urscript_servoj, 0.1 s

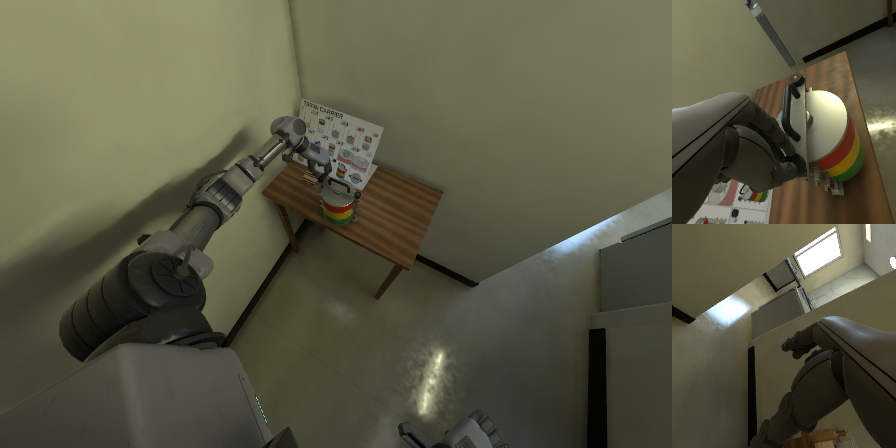R joints -29 12 132 159 53 -170, 363 -266 156, 25 -40 -88, 96 2 27, 96, tips 15 -12 123, 26 105 124, 5 106 125, -16 106 122, -40 102 103. L joints 21 53 67 80 -76 -58, 491 589 213, 0 0 -100, -79 62 -1, 7, tips 14 -37 124, 22 -59 126, 5 -58 126, -11 -40 66, -27 -37 60. Torso joints 586. Base. Head 55 60. Camera 198 55 883, 28 41 -87, 82 -57 0
servoj([-0.4996, 0.2169, 2.3013, 2.7817, 0.9337, -2.9691]) # right
rq_move(0) # right
set_thumb([0.015, -0.012, 0.123]) # right
set_index([0.026, 0.105, 0.124]) # right
set_middle([0.005, 0.106, 0.125]) # right
set_ring([-0.016, 0.106, 0.122]) # right
set_little([-0.040, 0.102, 0.103]) # right
servoj([0.3618, 0.9206, 1.1769, 1.3934, -1.3190, -1.0171]) # left
rq_move(237) # left
set_thumb([0.014, -0.037, 0.124]) # left
set_index([0.022, -0.059, 0.126]) # left
set_middle([0.005, -0.058, 0.126]) # left
set_ring([-0.011, -0.040, 0.066]) # left
set_little([-0.027, -0.037, 0.060]) # left
set_torso([0.586])
set_base([0.000, 0.000, 0.0000])
set_head([0.9667, 1.0492])

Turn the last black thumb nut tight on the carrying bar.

servoj([-0.4983, 0.2189, 2.3017, 2.7831, 0.9356, -2.9687]) # right
servoj([0.3674, 0.9216, 1.1782, 1.3944, -1.3325, -1.0196]) # left
rq_move(232) # left
set_thumb([0.014, -0.036, 0.124]) # left
set_index([0.022, -0.056, 0.125]) # left
set_middle([0.005, -0.064, 0.128]) # left
set_ring([-0.011, -0.040, 0.067]) # left
set_base([0.000, 0.000, -0.0003])
